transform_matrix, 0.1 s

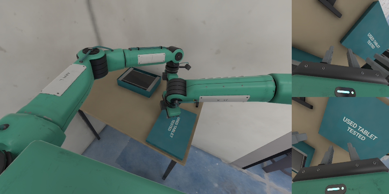R 504 27 894, 25 8 -97, -85 -45 -26, 42. L 647 45 892, -28 -6 -96, -90 -32 28, 40. Base. Head 17 48. Camera 132 23 1401, 64 20 -74, 29 -96 0
right matrix: 0.459 -0.853 0.248 0.504 -0.887 -0.454 0.081 0.027 0.043 -0.257 -0.965 0.894; gripper: 0.042
left matrix: 0.327 -0.903 -0.279 0.647 -0.944 -0.324 -0.055 0.045 -0.040 0.281 -0.959 0.892; gripper: 0.040
base: 0.000 0.000 0.000
head: 0.299 0.836

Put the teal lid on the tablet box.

right matrix: 0.246 -0.925 0.290 0.453 -0.969 -0.246 0.038 0.022 0.036 -0.290 -0.956 0.895; gripper: 0.038
left matrix: 0.070 -0.946 -0.316 0.622 -0.997 -0.075 0.005 0.004 -0.028 0.315 -0.949 0.892; gripper: 0.036
base: 0.000 0.000 -0.001
